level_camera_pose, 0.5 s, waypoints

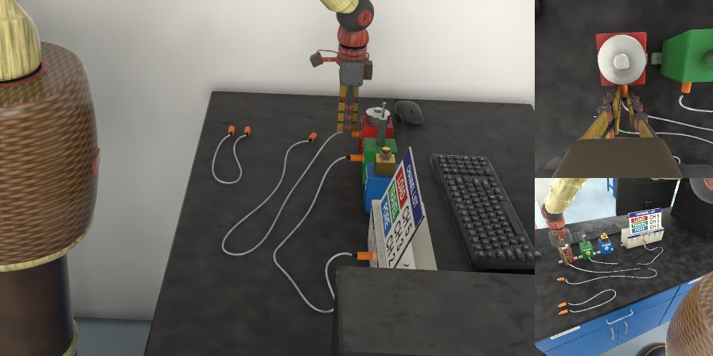R 207 899 1872, 0 100 -1, -4 -1 -100, 12. Base. Camera 964, 1 48 87, 100 -2 0
R552725718500600499496499400012 B500500500

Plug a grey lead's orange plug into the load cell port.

R556723718503600500496500400000
